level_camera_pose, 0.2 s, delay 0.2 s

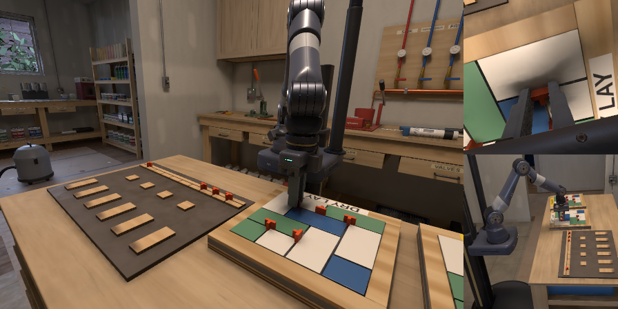R 152 241 487, 0 100 0, 62 0 78, 21. Base. Camera 290, 0 27 96, 100 -2 0
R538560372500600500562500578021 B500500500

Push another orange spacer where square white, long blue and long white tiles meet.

R538561372500600500562500578036
